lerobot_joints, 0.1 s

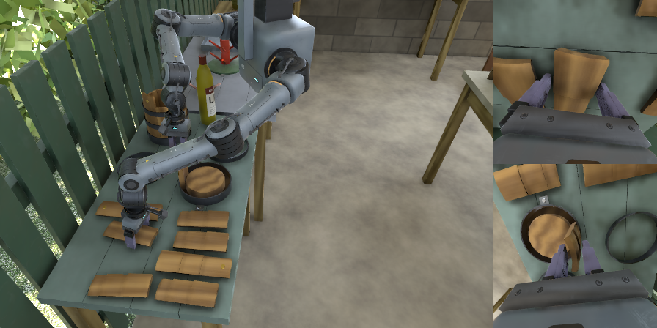R joints 106 -9 -105 83 -68 14 -56, 438 144 178, 6 11 -99, 87 -49 0, 30. L joints 78 30 -95 44 -66 5 67, 654 328 18, 14 -11 -99, 62 78 0, 86. Torso joints 488. Base. Camera 596 1142 970, -30 -69 -66, -92 40 -1
{"right_j1.pos": 106.0, "right_j2.pos": -9.4, "right_j3.pos": -105.3, "right_j4.pos": 82.6, "right_j5.pos": -68.1, "right_j6.pos": 14.0, "right_j7.pos": -56.3, "right_grip.pos": 31, "left_j1.pos": 78.2, "left_j2.pos": 30.2, "left_j3.pos": -95.1, "left_j4.pos": 44.1, "left_j5.pos": -65.9, "left_j6.pos": 4.7, "left_j7.pos": 66.6, "left_grip.pos": 92, "t1.pos": 488.1, "forward.pos": 0.0, "left.pos": 0.0, "turn_left.pos": 0.0}

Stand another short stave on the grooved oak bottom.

{"right_j1.pos": 106.0, "right_j2.pos": -9.3, "right_j3.pos": -105.2, "right_j4.pos": 82.6, "right_j5.pos": -68.1, "right_j6.pos": 14.0, "right_j7.pos": -56.3, "right_grip.pos": 31, "left_j1.pos": 78.2, "left_j2.pos": 30.2, "left_j3.pos": -95.1, "left_j4.pos": 44.1, "left_j5.pos": -65.9, "left_j6.pos": 4.7, "left_j7.pos": 66.6, "left_grip.pos": 70, "t1.pos": 488.1, "forward.pos": 0.0, "left.pos": 0.0, "turn_left.pos": 0.0}
